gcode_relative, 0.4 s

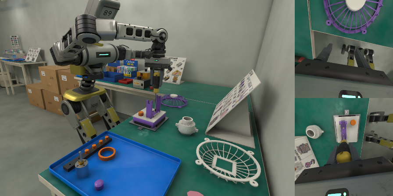R 503 -51 208, 0 0 -100, -98 -19 0, 33. L 357 265 98, 1 0 -100, -1 -100 0, 70. Base. Camera 819 -695 375, -47 82 -33, 86 50 3

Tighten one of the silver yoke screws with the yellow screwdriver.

T1 G91 G1 X0.4 Y0.3 Z8.0 A-0.2 B-0.4 C-1.3 S0.0
